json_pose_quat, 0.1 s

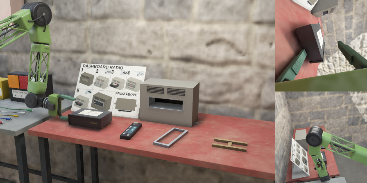R 732 -46 72, 51 -85 -10, 6 -9 99, 104. Base. Camera 138 -1453 550, 57 79 -25, 81 -59 -1
{"arm": {"position": [0.732, -0.046, 0.072], "rotation": [0.645, 0.716, 0.200, 0.179], "gripper": 0.104}, "base": [0.000, 0.000, 0.000]}

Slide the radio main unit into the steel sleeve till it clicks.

{"arm": {"position": [0.732, -0.046, 0.068], "rotation": [0.644, 0.716, 0.201, 0.178]}}
